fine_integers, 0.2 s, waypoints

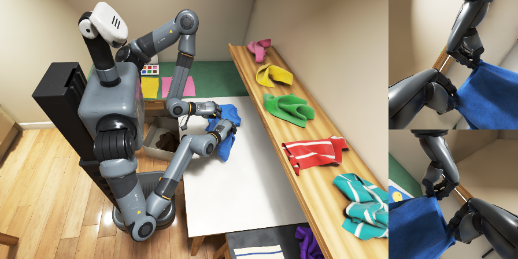R 513 -47 1043, 62 25 -74, 43 68 59, 0, tips 13 42 122, 24 49 124, 6 54 126, -13 47 121. L 475 55 1041, 62 25 -75, -79 18 -59, 2, tips 18 -40 123, 25 -59 126, 6 -57 126, -13 -49 121. Base. Camera 240 -573 1721, 13 63 -77, 99 -14 5
51291,-4692,104295,8633,23648,6444,0,1286,4222,12220,2362,4884,12436,560,5401,12561,-1258,4727,12142,47470,5484,104127,-16383,18059,-3188,153,1824,-3991,12309,2455,-5909,12591,560,-5679,12574,-1273,-4893,12109,0,0,0

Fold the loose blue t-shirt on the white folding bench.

52129,1249,105295,9640,21326,6725,0,2240,7504,10288,2186,2660,11279,560,3986,11825,-1308,4778,12117,49437,12275,105127,-14196,18073,-4531,0,2256,-7548,10341,2243,-3358,11410,560,-4234,11837,-1279,-4859,12096,4,-1,4
